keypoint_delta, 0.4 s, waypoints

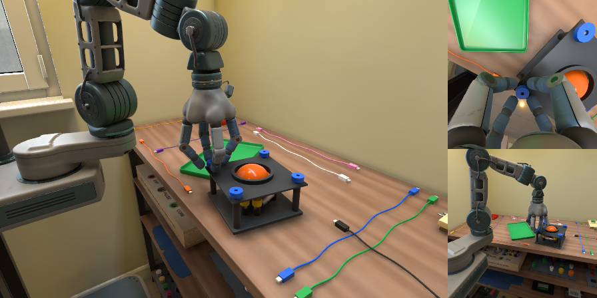R -35 249 538, 0 100 0, 32 0 -95, 31, tips 0 -25 157, 25 0 158, 0 25 157, -25 0 157. Base. Camera 345, -1 38 92, 100 3 0

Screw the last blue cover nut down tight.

R501500499462500472535501533t500500500i500500500m500500500r501500500
